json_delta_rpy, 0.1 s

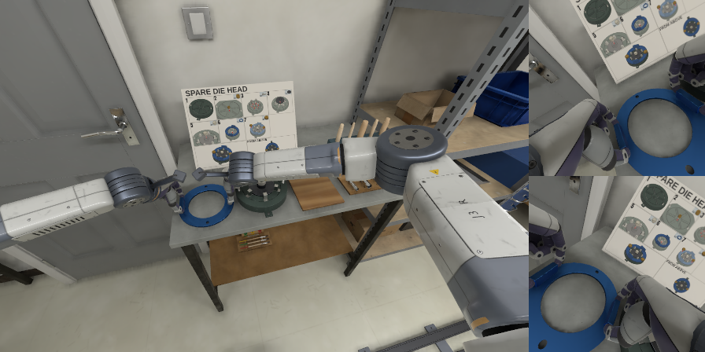R 580 118 879, -4 15 -99, 97 24 0, 27, tips 15 17 124, 15 75 125, 7 43 71, -10 40 63, -21 39 58. L 544 266 879, 4 -19 -98, -97 -24 0, 27, tips 15 -17 124, 15 -75 125, 6 -44 71, -10 -40 63, -21 -39 57. Base. Head 0 43. Camera 133 0 1381, 73 0 -68, 0 -100 0

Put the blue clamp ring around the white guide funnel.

{"right": {"position": {"x": -0.1, "y": 0.1, "z": 6.2}, "grip": 0.12, "thumb": {"thumb_x": -0.8, "thumb_y": 1.3, "thumb_z": -0.2}, "index": {"index_x": -0.1, "index_y": -1.7, "index_z": -0.2}, "middle": {"middle_x": 0.0, "middle_y": 0.0, "middle_z": -1.2}}, "left": {"position": {"x": 0.0, "y": 0.1, "z": 6.2}, "grip": 0.12, "thumb": {"thumb_x": 0.0, "thumb_y": -1.2, "thumb_z": -1.1}, "index": {"index_x": 0.4, "index_y": 2.1, "index_z": -1.0}, "middle": {"middle_x": 0.5, "middle_y": 0.0, "middle_z": -1.0}, "little": {"little_x": 0.2, "little_y": -0.5, "little_z": -1.4}}}
